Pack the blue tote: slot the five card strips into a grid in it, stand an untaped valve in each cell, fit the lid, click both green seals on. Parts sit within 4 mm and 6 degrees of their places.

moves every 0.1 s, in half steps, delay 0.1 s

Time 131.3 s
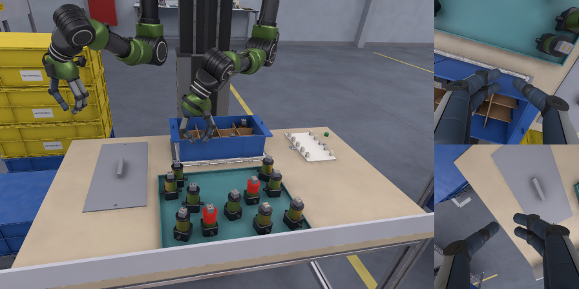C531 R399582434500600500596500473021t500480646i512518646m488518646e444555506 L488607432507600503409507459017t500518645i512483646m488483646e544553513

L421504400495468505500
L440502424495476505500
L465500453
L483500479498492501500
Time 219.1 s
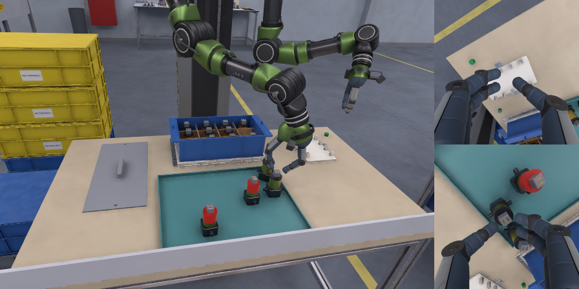C531 R552612409480598505407480530024t500479645i512520646m488520647e486537471 L625591477500600500464500407017t500518646i512483647m488484646e556556530

R497518503
hold
hold
hold
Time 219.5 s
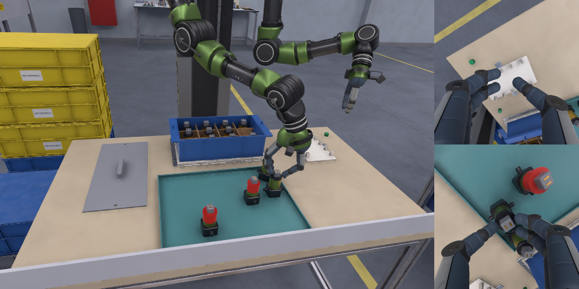C531 R552615410480598505407480530024t500479645i512520646m488520647e486537471 L625591477500600500464500407017t500518646i512483647m488484646e556556530

R498498501
hold
Rt500505500i500495500m500495500
hold
Ri500495500m500495500
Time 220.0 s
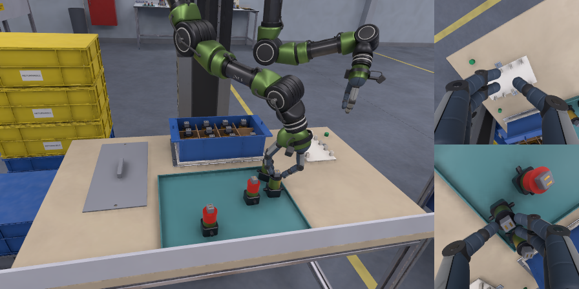C531 R552615409480598505407480530018t500482645i512517647m488517647e486537471 L625591477500600500464500407017t500518646i512483647m488484646e556556530

Rt500505500i500495500m500495500
Rt500505500i500500499m500495500
Rt500499500m500495500
Rt500499500m500495500
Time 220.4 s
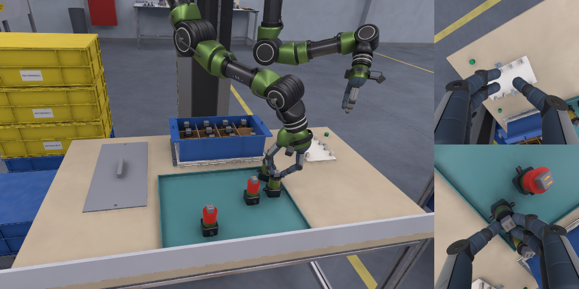C531 R552615409481598505407480530013t500485646i512517647m488513647e486537471 L625591477500600500464500407017t500518646i512483647m488484646e556556530

Ri500499500m500495500
Ri500501500m500495500
Rm500495500
Rt500507498i500495499m500495498
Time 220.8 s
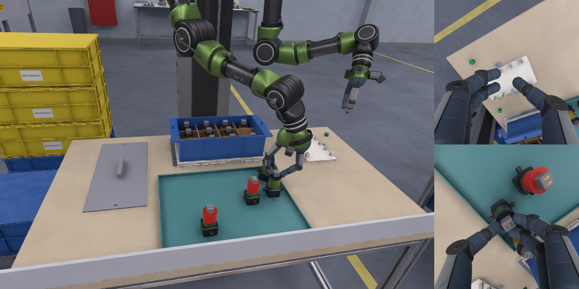C531 R552615409481598505407480530012t500484645i512518647m488508647e486537471 L625591477500600500464500407017t500518646i512483647m488484646e556556530

Rt500513495i500490497m500492495
Rt500510496i500492498m500494496
Rt500511495i500491497m500494496
R497484503t500512495m500493497
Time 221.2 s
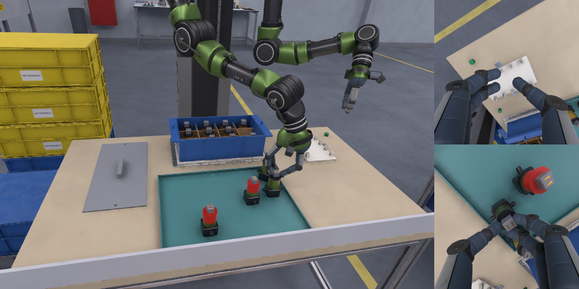C531 R552615409481598505407480530009t500486645i512517646m488506645e486537471 L625591477500600500464500407017t500518646i512483647m488484646e556556530

R495460503i500490497
R480432513500498500500
R452408531i500489496
R419406555498496499500i500488496
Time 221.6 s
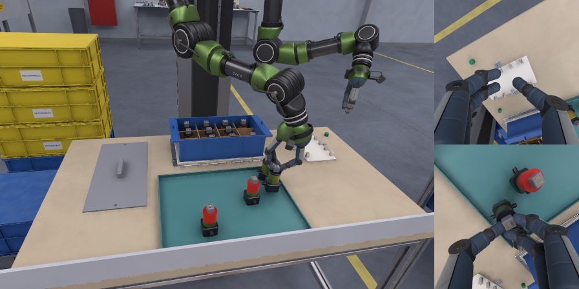C531 R550607411481598505407480529003t500489643i512517647m488502644e483540474 L626591477500600500464500407017t500518646i512483647m488484646e556556530

R389420576499494498500t500510496i500487495m500496498
R369438587t500511495i500486495m500495498
R359452593501492498500t500512495i500485495
R357458594500492500500i500485494m500494497
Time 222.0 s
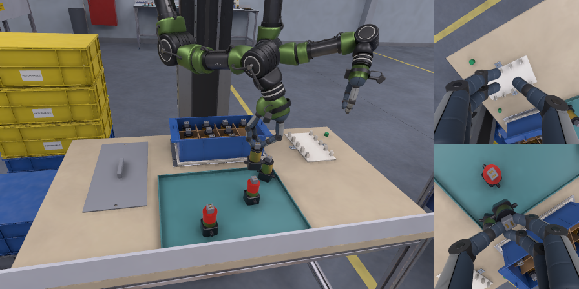C531 R532596423482598503405482527002t500490643i512517647m488501644e466551488 L625590477500600500464500407017t500518646i512483647m488484646e556556530

R358460597500492500500m500495498
R358460597500492500500
R358460597500492500500
R358464597500492500500
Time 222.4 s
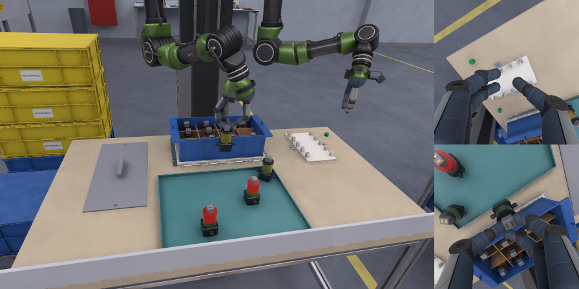C531 R513590436483599502404483523002t500490643i512517647m488501644e454555501 L625591477500600500464500407017t500518646i512483647m488484646e556556530

R359468595500492500500
R376484585
R404508565500496500500
R439522544
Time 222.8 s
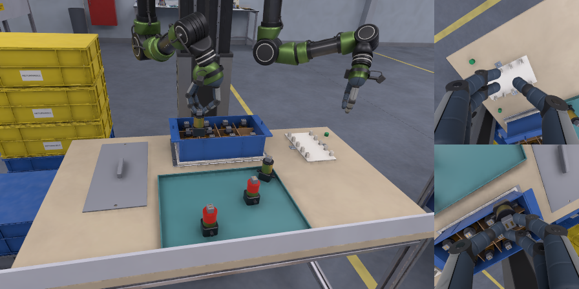C531 R490586451484599501403484519002t500490644i512517647m488501644e437554523 L625590477500600500464500407017t500518646i512483647m488484646e556556530

R467522522
hold
Rt500512495i500484494
hold
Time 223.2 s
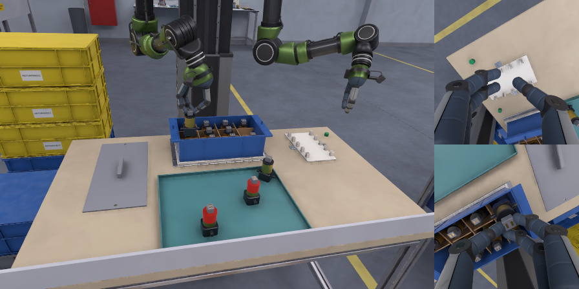C531 R486589454484599501403484519002t500490644i512517647m488501644e435553528 L625590477500600500464500407017t500518646i512483647m488484646e556556530

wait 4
R499500502
hold
hold
hold
R499516504498496499500
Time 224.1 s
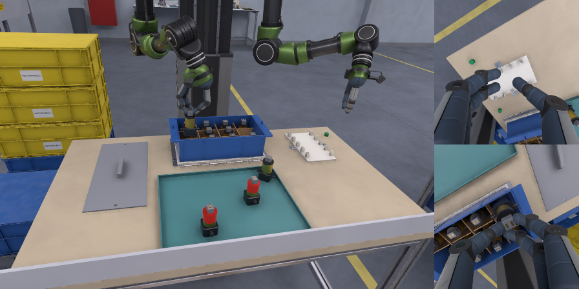C531 R486589454484599501403484519002t500490644i512517647m488501644e435553528 L625591477500600500464500407017t500518646i512483647m488484646e556556530

R499536504497494497500
R499558504
R499572504
R497580503i500483493m500496498
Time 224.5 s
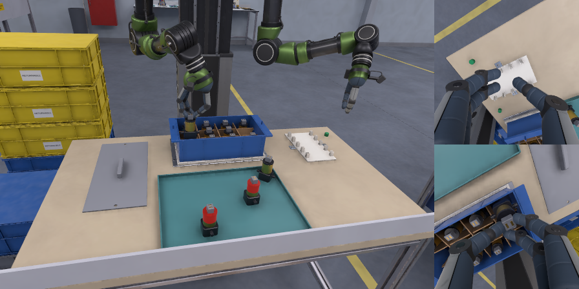C531 R486595454485599499403485517002t500490644i512517647m488501644e434553530 L625591477500600500464500407017t500518646i512483647m488484646e556556530

R498582501
R498576501
R499566502
R499550504
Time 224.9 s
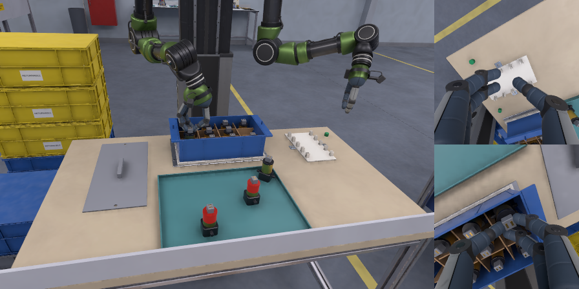C531 R486607454485599499403485517002t500490644i512517646m488501644e433552531 L625590477500600500464500407017t500518646i512483647m488484646e556556530

R499534502
R499518502
hold
hold
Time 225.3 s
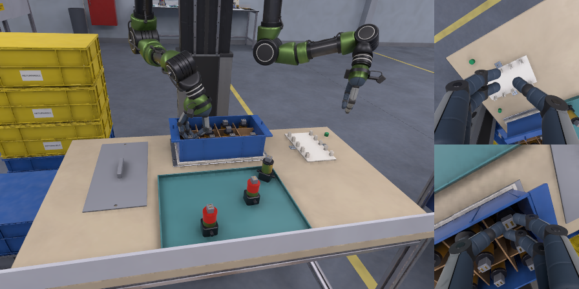C531 R486614454485599499403485517002t500490644i512517646m488501644e433552531 L625590477500600500464500407017t500518646i512483647m488484646e556556530

hold
R498500501t500506498i500491497m500498500
Rt500499500i500499500m500499500
Rt500498500i500501500m500501500
Rt500497500i500503500m500503500
Rt500497500i500503500m500504500
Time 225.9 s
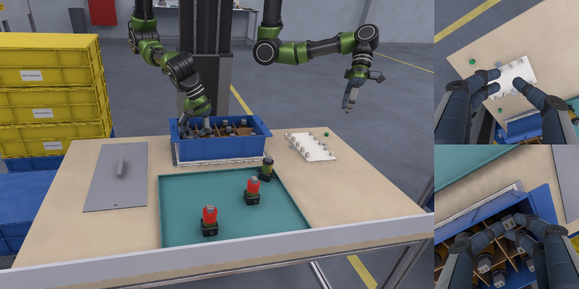C531 R486614454485599499403485517005t500488644i512518647m488501644e433552531 L625590477500600500464500407017t500518646i512483647m488484646e556556530

Rt500498500m500504500
R499500502i500501500
Ri500498500
Rt500499500i500496500
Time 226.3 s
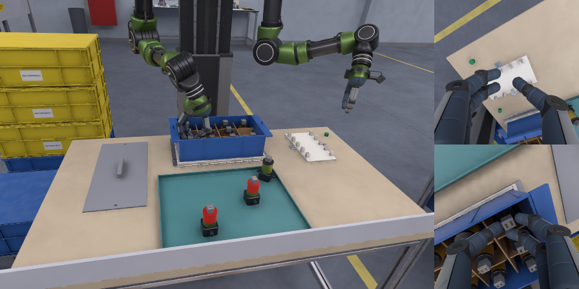C531 R486614454485599499403485517010t500486644i512521647m488505644e433552531 L625590477500600500464500407017t500518646i512483647m488484646e556556530

Rt500498500
hold
hold
hold
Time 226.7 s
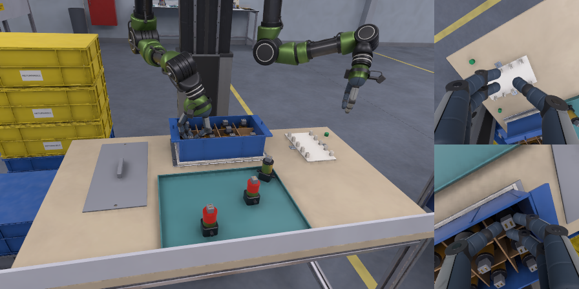C531 R486614454485599499403485517010t500485644i512518647m488506644e433552531 L625590477500600500464500407017t500518646i512483647m488484646e556556530

R498478501 L478504488502510501500t500504500i500497500m500496501
R490454497 L453508473502522499500
R463430482501508498500t500501500 L416516451505540497500m500496500
R431424463501514496500m500502500 L390522433505554495500
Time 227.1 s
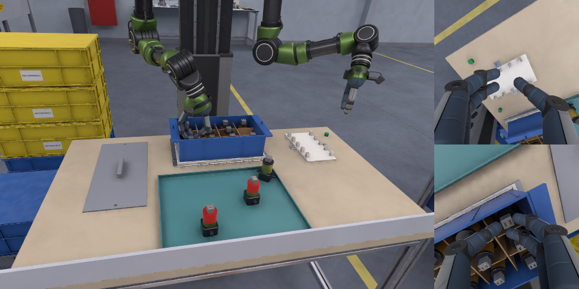C531 R486612454485599499403485517010t500484644i512517647m488506644e433552532 L623591475500600501460501408022t500520646i512481647m488481647e555556530

R399436446499522496500t500500501m500509501 L370526422508562494500
R375452433499526496500t500498502m500510502 L361528417508568494500
R363468430499530496500 L357528416506570493500
R357474433500532494500t500498501 L355528416506570493500
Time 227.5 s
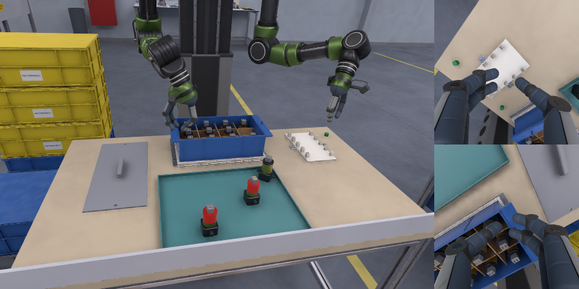C531 R473601447487599501404488526013t500484645i512517647m488512645e439552533 L605595464505600505434506425025t500522646i512480647m488479646e552556532

R350478441500532494500m500503501 L355528414504570493500
R346478450498534493500 L355530414504570493500
R342478464497534495500 L355530414502570492500
R341478476497534495500 L355530416502570492500
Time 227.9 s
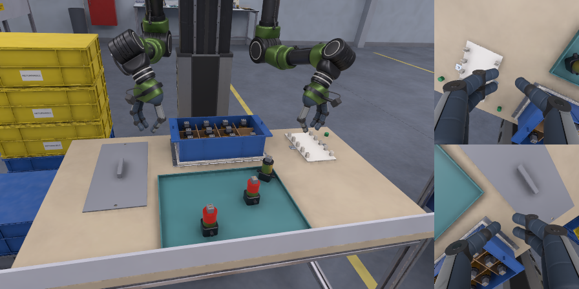C531 R447597435493600502411493545017t500482646i512517647m488517647e449554525 L580600449512599505409513460025t500522646i512480647m488479646e555556530

R338478488497534495500 L357528416500570492500
R337476498498536493500 L360526419500568492500
R339476505497536495500 L380522430500558494500
R346478510497534495500 L405518445499546496500
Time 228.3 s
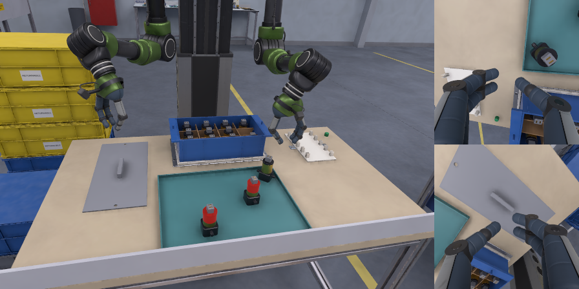C531 R422593433497600502421497561017t500482646i512517647m488517647e449555516 L558605435519598500402519496025t500522646i512480647m488479646e555555520

R370480515497530497500 L440510467499528498500
R399484514497524497500
R437488512
L499500502
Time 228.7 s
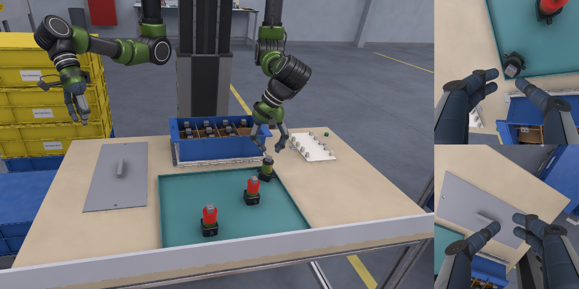C531 R403591434500600500430500572017t500482646i512517647m488517647e446556510 L548607429520598497403521512025t500522646i512480647m488479646e554554515

hold
hold
hold
hold
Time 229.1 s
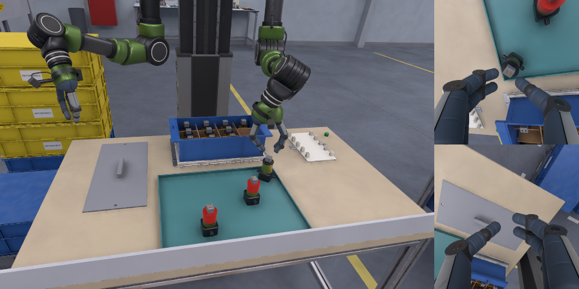C531 R399590435500600500433500574017t500482646i512517647m488517647e445556509 L548607429520598497403520512025t500522646i512480647m488479646e554554515

hold
hold
R503498503
hold
R504498501
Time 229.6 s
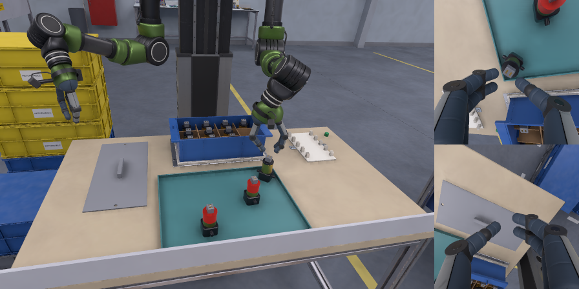C531 R399590435500600500433500574017t500482646i512517647m488517647e445556509 L548607429520598497403520512025t500522646i512480647m488479646e554554515

hold
hold
hold
L501510502
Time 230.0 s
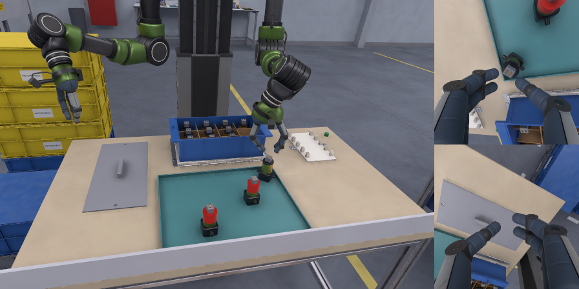C531 R399590435500600500433500574017t500482646i512517647m488517647e445556509 L548607429520598497403520512025t500522646i512480647m488479646e554554515

L500522500
L500534500
L500536500
L501534502
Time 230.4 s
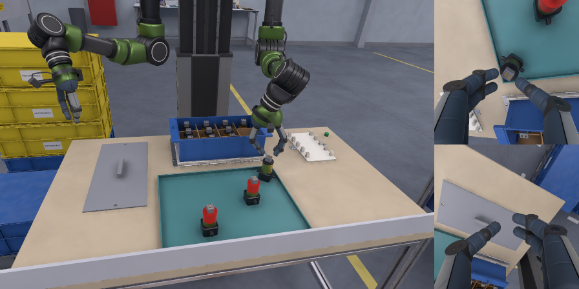C531 R399590435500600500433500574017t500482646i512517647m488517647e445556509 L548611429520598497403520512025t500522646i512480647m488479646e554554515

L501528502
hold
hold
hold
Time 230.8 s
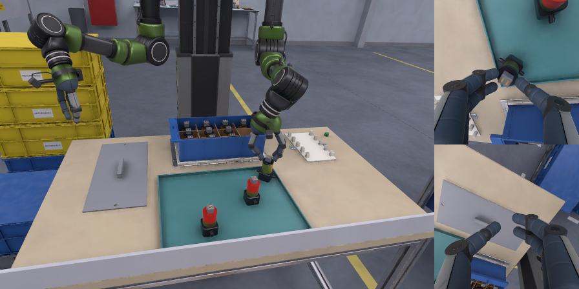C531 R399590435500600500433500574017t500482646i512517647m488517647e445556509 L548615429520598497403520512025t500522646i512480647m488479646e554554515

hold
Lt500495500i500505500m500504500
Lt500494500i500506500
Lt500494500m500505500
Lt500494499i500506499m500505500
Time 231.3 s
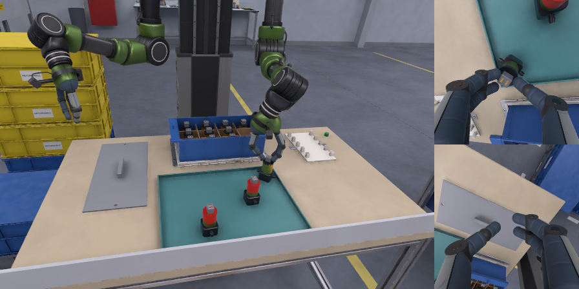C531 R399590435500600500433500574017t500482646i512517647m488517647e445556509 L548615429520598497403520512018t500518646i512484647m488482646e554554515

Lt500494499i500501499m500505500
Lt500499499m500505500
Lm500505500
L501500502m500505500
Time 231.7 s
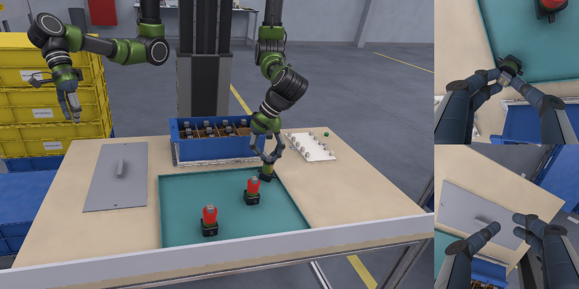C531 R399590435500600500433500574017t500482646i512517647m488517647e445556509 L548615429520598497403520512013t500515645i512483647m488488647e554554515

Li500501500m500505500
Lm500505500
Lt500501500m500503500
Lt500494498i500506498m500505498
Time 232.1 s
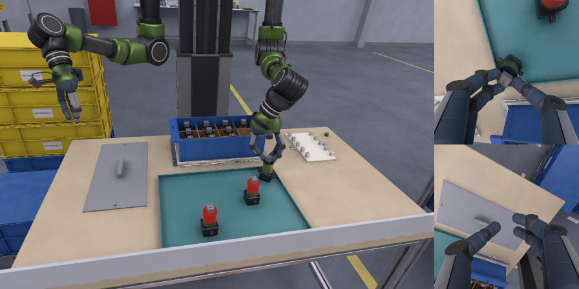C531 R399590435500600500433500574017t500482646i512517647m488517647e445556509 L548615429520598497403520512012t500516645i512483647m488492647e554554515

Lt500488495i500511496m500509495
Lt500486494i500512495m500510494
L501496502t500489495i500509496m500507496
L501476502t500489496i500509497
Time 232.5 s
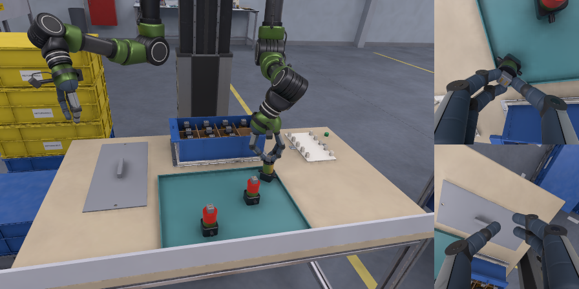C531 R399590435500600500433500574017t500482646i512517647m488517647e445556509 L548615429520598497403520512008t500515645i512485646m488495645e554554515

L501452502m500505498
L499414504i500509497
L497384512500496500500i500511496
L490372537499486502500i500512495m500504498
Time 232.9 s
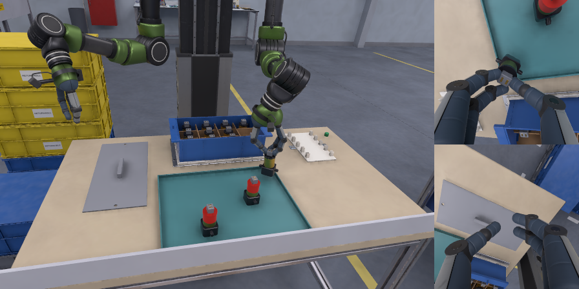C531 R400590435500600500433500574017t500482646i512517647m488517647e445556509 L548604429520598497403520512005t500512644i512484646m488497644e554554515

L484382568499472502500t500490496i500514495m500505498
L476414605499458502500t500488495i500515494m500507497
L471446633499448502500
L466470648499442502500t500487494i500515494
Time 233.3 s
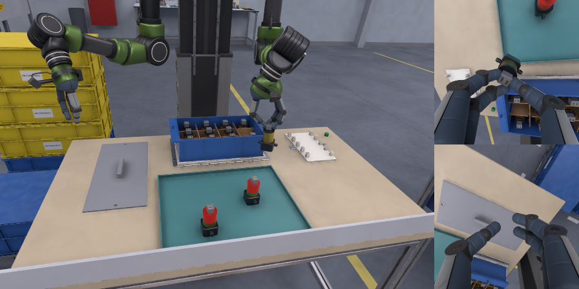C531 R399590435500600500433500574017t500482646i512517647m488517647e445556509 L544589442519598500402519493003t500512644i512484646m488499644e554556527

L465482652499438504500m500505498
L464490650499438504500
L467496644499440504500
L472508619499450504500
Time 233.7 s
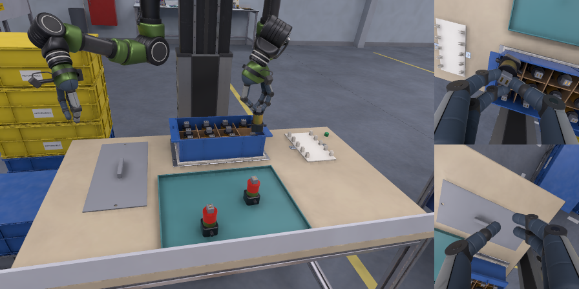C531 R399590435500600500433500574017t500482646i512517647m488517647e445556509 L539587463517598504408518465003t500512644i512484646m488499644e556554546

L481516588499464502500
L490516551499480502500
hold
hold
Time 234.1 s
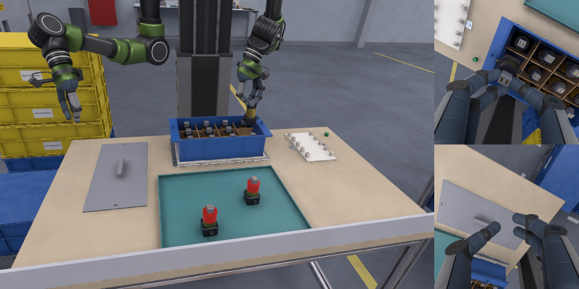C531 R400590435500600500433500574017t500482646i512517647m488517647e445556509 L536589477515599507417516447003t500512643i512484646m488499644e563549564

L499502502t500488495i500516493m500504498
hold
L499500502
L499508502
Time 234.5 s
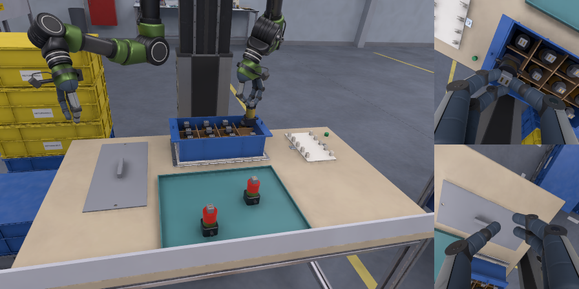C531 R399590435500600500433500574017t500482646i512517647m488517647e445556509 L536590477515599507417516447003t500512644i512484646m488499644e563549565

L499526504499500504500
L499548504
L499566504499498504500
L499576502
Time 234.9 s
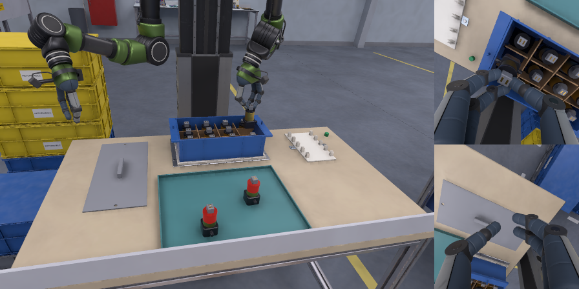C531 R400590435500600500433500574017t500482646i512517647m488517647e445556509 L535594477513599507417515447003t500512644i512484646m488499644e563548566

L499582502498500501500
L501580502
L501574502
L501560502
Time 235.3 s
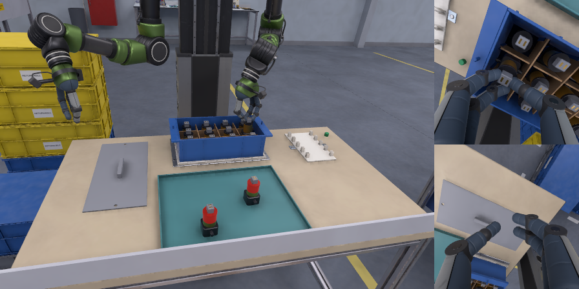C531 R400590435500600500433500574017t500482646i512517647m488517647e445556509 L535607477513599507417514447003t500512644i512484646m488499644e564548567

L499542502
L500526500
hold
hold
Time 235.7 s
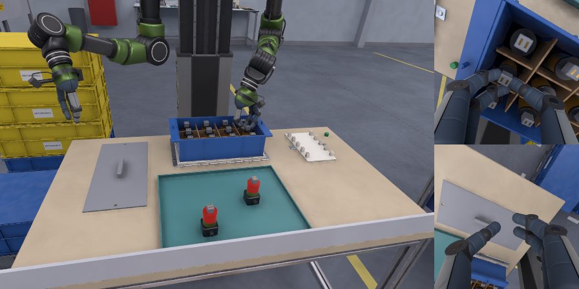C531 R400590435500600500433500574017t500482646i512517647m488517647e445556509 L535614477512599506417514447003t500512644i512484646m488499644e563548567

hold
Li500517493m500503499
hold
L501502502t500491496i500513495m500502499
Lt500497499i500505499m500501500
Lt500501500i500499500m500499500
Lt500502500i500498500m500498500
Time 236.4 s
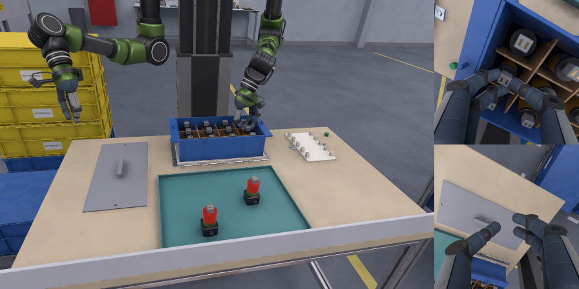C531 R400590435500600500433500574017t500482646i512517647m488517647e445556509 L535614477512599506417514447003t500512644i512484646m488499644e563548567

Lt500503500i500498500m500497500
hold
Lm500498500
Lt500503501
hold
Lt500503501i500502499
Lt500504501
Li500502500
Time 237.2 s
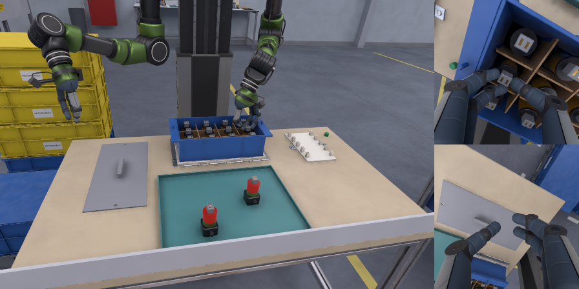C531 R399590435500600500433500574017t500482646i512517647m488517647e445556509 L535614478512599506417514447009t500514643i512482646m488495644e563548567

hold
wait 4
Lt500502501i500502499
Lt500502502
R502500501500496500500t500497500i500503500m500503500 L502492501
